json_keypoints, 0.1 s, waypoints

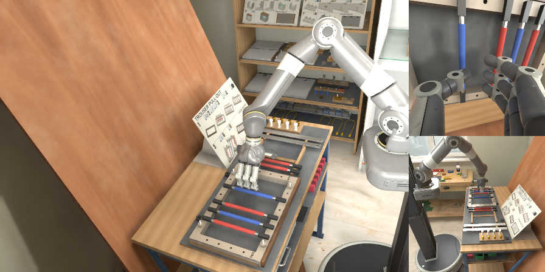R 587 79 985, 6 25 -97, 22 94 26, 21, tips 0 -23 176, 30 21 178, 0 21 178, -30 21 178. Base. Camera 372 1226 2060, 26 -78 -58, -97 -23 -12
{"arm": {"points": [579.3, 48.8, 1101.4, 582.4, 59.7, 980.2, 591.4, 97.9, 990.7], "thumb": [0.0, -23.1, 175.7], "index": [30.3, 20.6, 177.8], "middle": [0.0, 20.8, 178.2], "ring": [-30.3, 21.1, 177.9]}, "base": [0.0, 0.0, 0.000]}

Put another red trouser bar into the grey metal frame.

{"arm": {"points": [562.8, -16.4, 1101.6, 565.5, -5.3, 980.4, 575.0, 32.6, 990.8], "thumb": [0.0, -22.2, 175.5], "index": [30.3, 21.0, 177.7], "middle": [0.0, 20.9, 178.2], "ring": [-30.3, 20.2, 177.8]}}
